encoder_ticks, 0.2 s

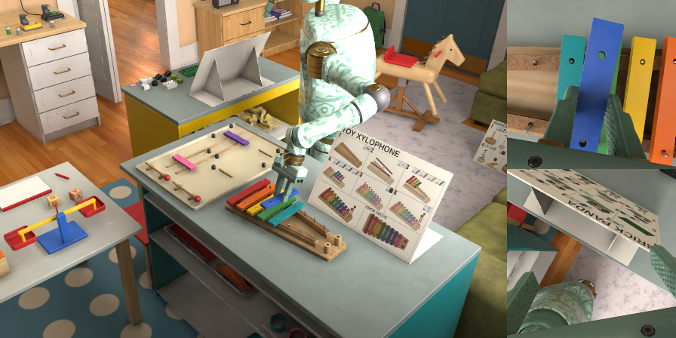R joints 58 126 -18 137 -85 86 -174, 327 -363 382, 41 -2 -91, -2 -100 1, 110. L joints 99 128 -103 101 -119 67 3, 216 724 108, 25 24 -94, 69 -73 0, 27. Torso joints 286. Base. Camera 196 2119 1127, 6 -83 -55, -100 -8 0
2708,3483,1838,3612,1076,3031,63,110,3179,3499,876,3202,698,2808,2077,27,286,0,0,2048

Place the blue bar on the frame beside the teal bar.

2710,3484,1837,3612,1076,3030,64,110,3182,3533,872,3148,721,2800,2049,0,286,0,0,2048
